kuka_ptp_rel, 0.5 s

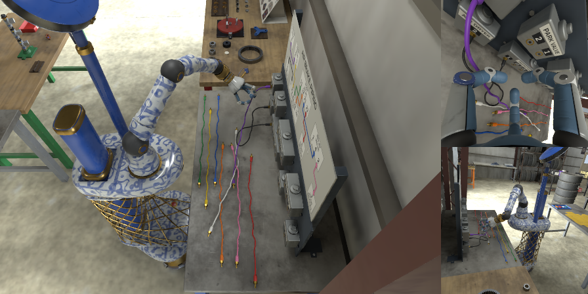R joints -49 44 6 82 110 -62 -4, 574 357 218, 75 -31 -59, -5 -91 41, 27, tips 0 -22 132, 18 11 133, -19 11 133. Torso joints 571. Base. Camera 475 -745 1305, -4 59 -81, 100 3 -3

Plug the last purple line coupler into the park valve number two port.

PTP_REL {A1 5.67, A2 -2.62, A3 -1.93, A4 7.77, A5 12.96, A6 -2.99, A7 8.70}
GRIP(27.1)
